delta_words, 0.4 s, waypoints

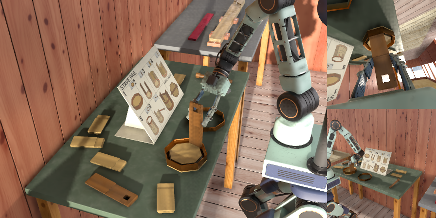R 108 892 1226, -48 61 -63, 80 1 -60, 57. Base. Camera 1856, -2 57 82, 100 3 0

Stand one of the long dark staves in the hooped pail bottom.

R down 3 close 10
